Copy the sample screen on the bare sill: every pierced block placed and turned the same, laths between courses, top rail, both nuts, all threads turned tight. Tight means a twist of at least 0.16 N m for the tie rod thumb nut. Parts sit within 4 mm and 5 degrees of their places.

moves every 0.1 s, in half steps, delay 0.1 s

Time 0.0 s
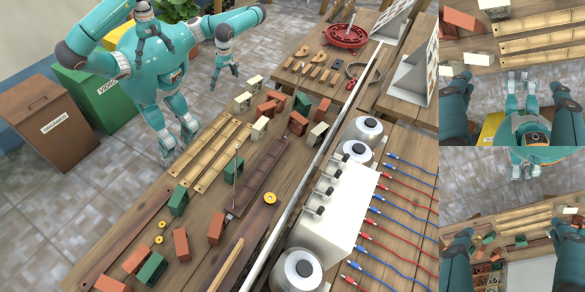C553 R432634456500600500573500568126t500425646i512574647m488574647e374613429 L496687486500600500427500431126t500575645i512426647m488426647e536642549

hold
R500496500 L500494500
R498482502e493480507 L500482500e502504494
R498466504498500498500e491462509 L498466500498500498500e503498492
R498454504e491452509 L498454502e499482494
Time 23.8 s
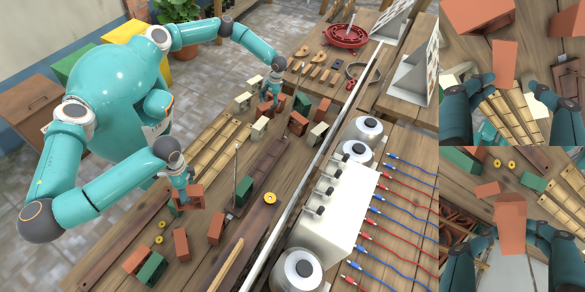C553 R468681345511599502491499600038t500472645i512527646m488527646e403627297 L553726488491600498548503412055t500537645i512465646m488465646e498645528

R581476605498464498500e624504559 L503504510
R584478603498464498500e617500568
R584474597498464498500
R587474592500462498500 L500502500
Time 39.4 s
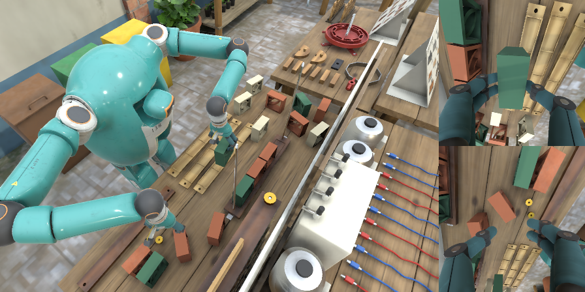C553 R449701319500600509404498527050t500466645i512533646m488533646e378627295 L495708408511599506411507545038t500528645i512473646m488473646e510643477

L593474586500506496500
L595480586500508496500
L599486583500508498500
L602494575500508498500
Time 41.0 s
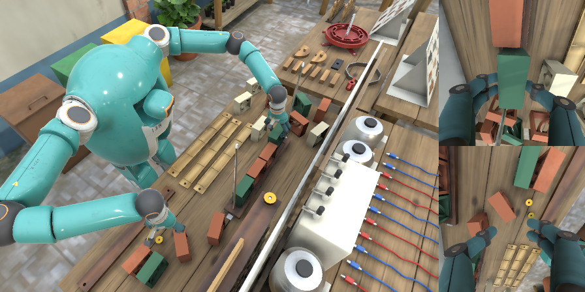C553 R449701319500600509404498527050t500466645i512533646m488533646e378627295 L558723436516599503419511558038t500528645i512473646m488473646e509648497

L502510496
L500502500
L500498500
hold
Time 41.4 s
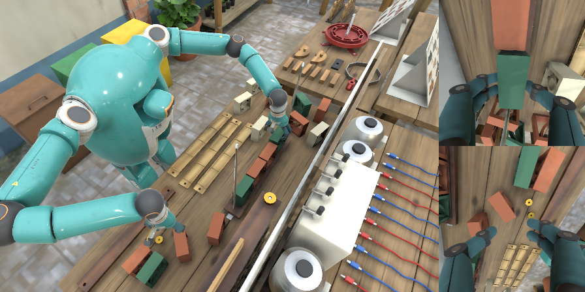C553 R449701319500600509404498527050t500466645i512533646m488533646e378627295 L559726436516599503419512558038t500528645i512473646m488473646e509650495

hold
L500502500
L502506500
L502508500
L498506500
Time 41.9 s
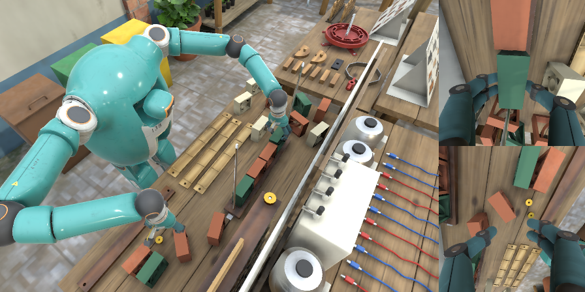C553 R449701319500600509404498527050t500466645i512533646m488533646e378627295 L559726436517599503419512558038t500528645i512473646m488473646e509650495

L494504499
L492500499500500502500
L496502498502498504500
L504504496501498508500
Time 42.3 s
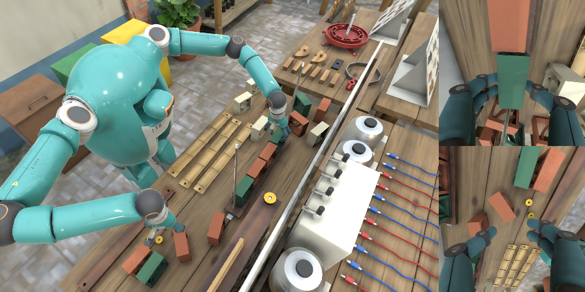C553 R449701319500600509404498527050t500466645i512533646m488533646e378627295 L558728436516599503419511558038t500528645i512473646m488473646e509651495

L510508497501498510500
L512506499503498512500
L508504499
hold
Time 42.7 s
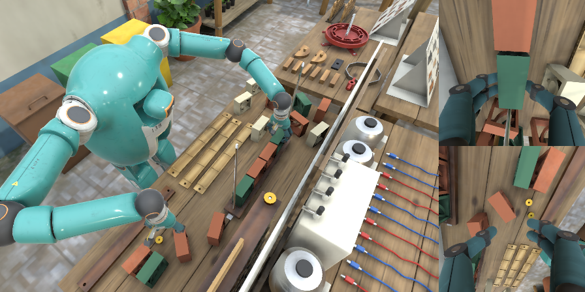C553 R449701319500600509404498527050t500466645i512533646m488533646e378627295 L560730435509600505418504557038t500528645i512473646m488473646e509652489

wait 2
Lt500483495i500513497m500513497
Lt500494499i500505499m500505499
L500500500t500501500i500499500m500499500
L500496500t500502500i500498500m500498500
L502486500t500503500i500497500m500497500
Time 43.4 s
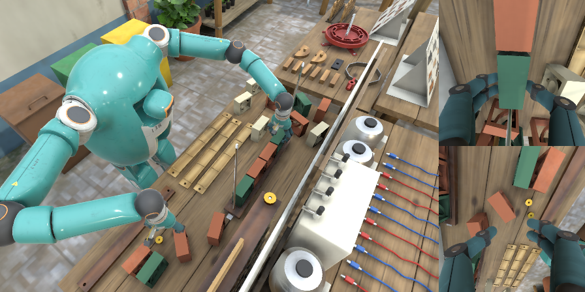C553 R448702319500600509404498527050t500466645i512533646m488533646e378627295 L560730435508600505418504557040t500529645i512472646m488472646e509652488

L500472500498500500500t500504500i500496500m500496500
L492466499496500502500t500509500i500491500m500491500
L478470498494498505500
L458470498494498505500
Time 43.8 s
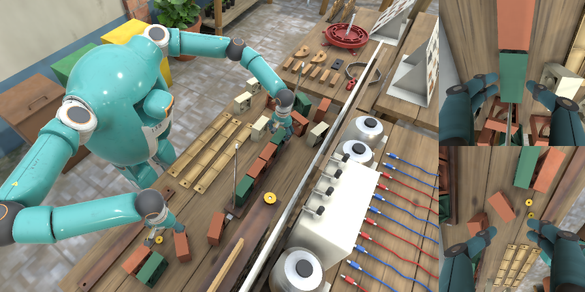C553 R449701319500600509404498527050t500466645i512533646m488533646e378627295 L560725435507600504418504557049t500534645i512468646m488468646e510650490

L436468497496498506500
L412478499496500504500
L394498499
L385522502498500502500
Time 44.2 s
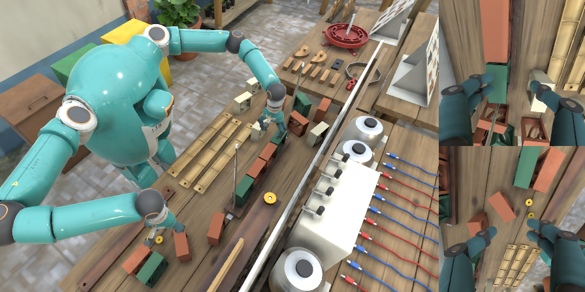C553 R449701319500600510404498527050t500466645i512533646m488533646e378627295 L547719434504600500417504556060t500540645i512462646m488462646e509646500

L385540504498498504500
L387550505
L389554507
L389556507
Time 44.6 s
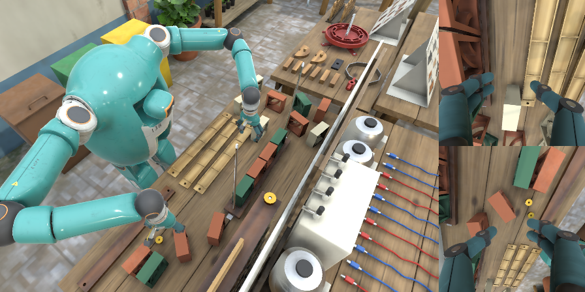C553 R449702319500600510404498527050t500466645i512533646m488533646e378627295 L525725435504600499417504555061t500540645i512462646m488462646e507650508

L389556507e492534503
L391556505
L395552505
L407546506500500502500
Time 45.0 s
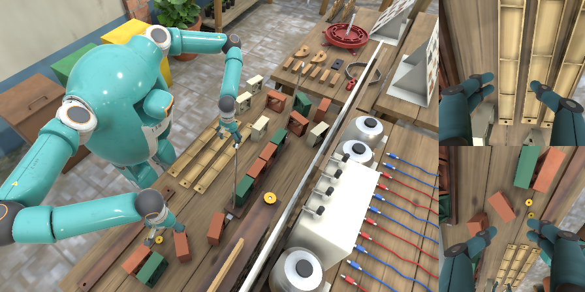C553 R449701319500600509404498527050t500466645i512533646m488533646e378627295 L499739436504600499417504555061t500540645i512462646m488462646e505657508

L427536504
L454526502
L476518502
L492510501
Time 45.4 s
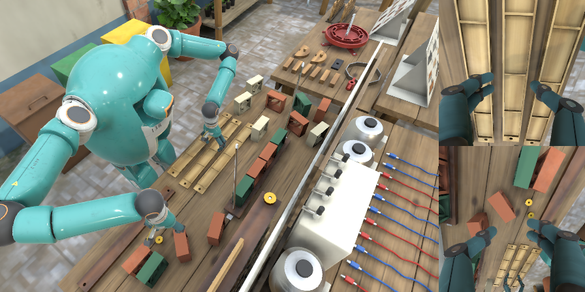C553 R449701319500600509404498527050t500466645i512533646m488533646e378627295 L483747437503600499417503555061t500540645i512462646m488462646e502666507

hold
hold
hold
L502510500498500500500
L502522500
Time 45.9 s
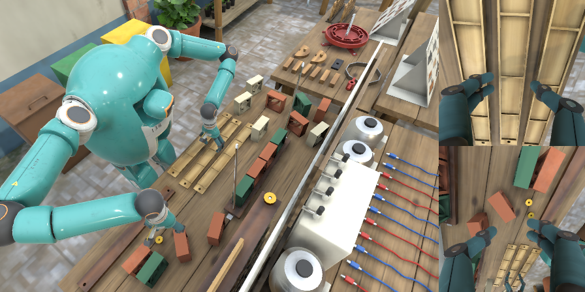C553 R449701319500600509404498527050t500466645i512533646m488533646e378627295 L482748437503600499417503555061t500540645i512462646m488462646e502667507

L502528500
L500526498
L500520500
L500514500
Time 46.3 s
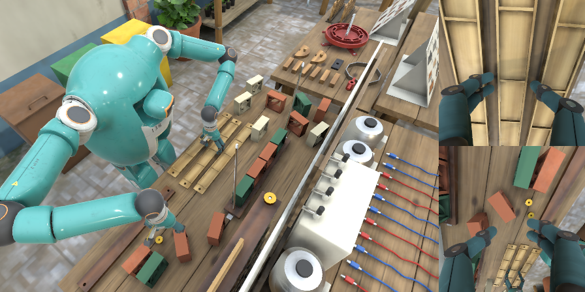C553 R449701319500600509404498527050t500466645i512533646m488533646e378627295 L482753437503600498417504555061t500540645i512462646m488462646e501670506

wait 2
L500500500
hold
Lt500496500i500504500m500504500
L500502500t500490500i500505500m500505500
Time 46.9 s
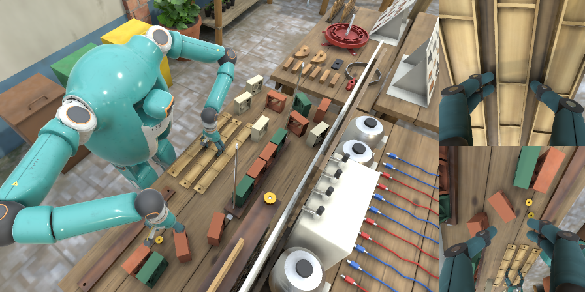C553 R449701319500600509404498527050t500466645i512533646m488533646e378627295 L482755437503600498417504555061t500540645i512462646m488462646e500671506

Lt500495500
L500502500t500495500i500505500m500505500
L500502500t500499500i500501500m500500501
L500504500t500491498i500506499m500506499
Lt500482496i500512498m500513498
L500500500t500476493i500517496m500518496
L500494500i500517496
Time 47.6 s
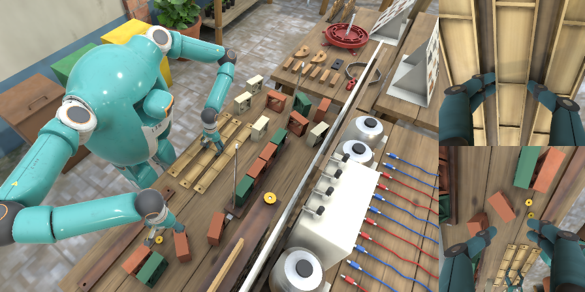C553 R448701319500600509404498527050t500466645i512533646m488533646e378627295 L482756437503600498417504555049t500533645i512467646m488467646e500671506

L500476500t500477493i500519496m500518496
L502454500
L504434498
L508420495
